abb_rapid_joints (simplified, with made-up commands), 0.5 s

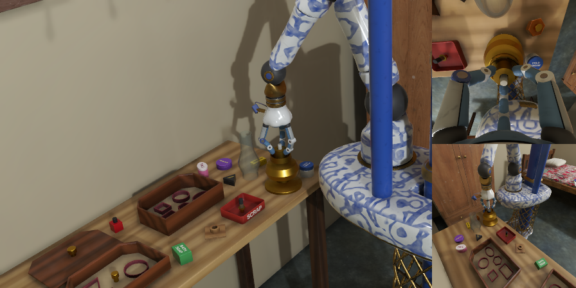R joints -19 16 7 132 -3 32 139, 360 142 132, 1 1 -100, -36 -93 -1, 31, tips 0 -24 146, 20 13 145, -21 12 146. Torso joints 522. Base. Camera -974 1149 978, 78 -46 -43, -55 -82 -13
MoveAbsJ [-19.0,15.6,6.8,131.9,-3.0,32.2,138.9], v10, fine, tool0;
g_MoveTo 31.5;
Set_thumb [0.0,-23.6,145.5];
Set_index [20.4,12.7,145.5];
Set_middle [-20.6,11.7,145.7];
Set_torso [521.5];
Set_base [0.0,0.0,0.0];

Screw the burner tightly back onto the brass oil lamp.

MoveAbsJ [-17.1,15.4,8.7,131.7,-3.8,32.7,129.5], v20, fine, tool0;
g_MoveTo 39.4;
Set_thumb [0.0,-28.9,146.0];
Set_index [25.8,15.4,145.9];
Set_middle [-25.1,14.2,146.3];
